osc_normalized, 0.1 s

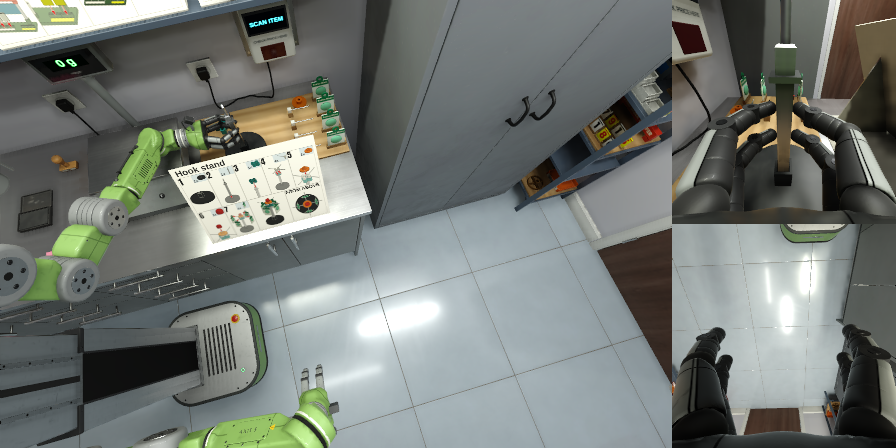R 579 -210 142, 0 0 -100, 0 100 0, 126, tips 18 -74 147, 18 74 147, -18 74 147, -18 -74 147. L 495 644 152, 99 2 -13, 2 -100 -1, 17, tips 19 17 147, 18 -16 147, -18 -16 147, -18 16 147. Base. Camera 686 -49 1032, 6 31 -95, 97 -25 -2

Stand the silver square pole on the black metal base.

[0.000, 0.000, 0.000, 0.000, 0.000, 0.000, -1.00, 0.000, 0.000, 0.000, 0.000, 0.000, 0.000, 0.000, 0.000, 0.000, 0.000, 0.000, 0.000, 0.000, 0.000, 0.000, 0.000, 0.000, 0.000, 0.50, 0.000, -0.004, 0.006, 0.000, 0.008, 0.006, 0.000, 0.008, 0.006, 0.000, -0.007, 0.006, 0.000, 0.000, 0.000]
